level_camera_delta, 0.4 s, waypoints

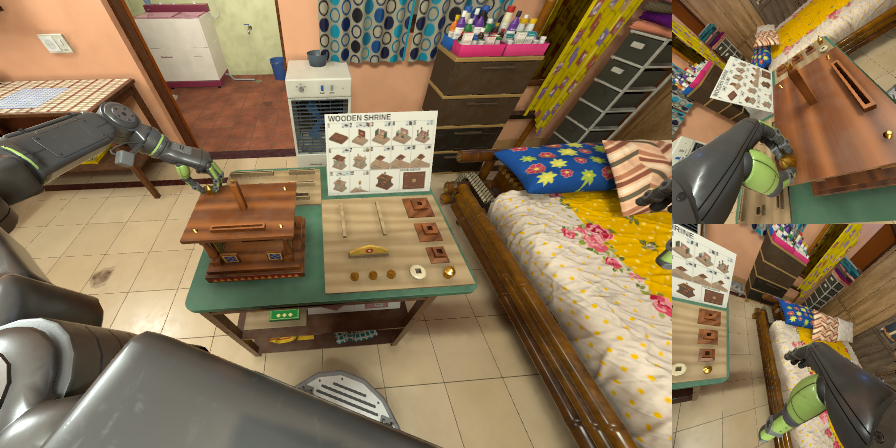R 425 237 193, 0 100 0, 55 0 84, 96, tips 15 -12 123, 21 106 124, 4 106 125, -13 107 122, -28 104 102. L -358 437 495, 0 100 -1, -95 -1 -32, 17, tips 16 -31 123, 24 -63 125, 5 -63 125, -10 -43 56, -22 -42 51. Base. Head 18 50. Camera 1419, 0 77 64, 100 0 0

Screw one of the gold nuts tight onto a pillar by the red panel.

R500500500 L501500501499595499485t499479493i498509497m500511496r500500500l500500500 B500500500
